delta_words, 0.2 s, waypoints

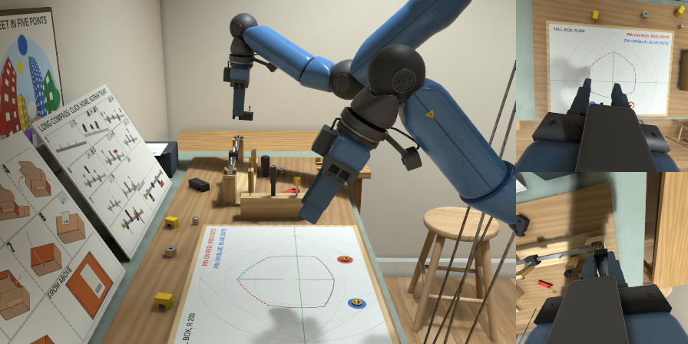R -57 310 1456, -9 100 4, 3 -4 100, 23. L 77 299 722, -47 88 8, 17 0 99, 40. Base. Camera 475, 0 32 95, 100 1 0

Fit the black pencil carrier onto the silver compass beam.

R right 1 down 1 away 2 tipaway 0 close 23 L up 1 away 2 tipaway 0 B500548499
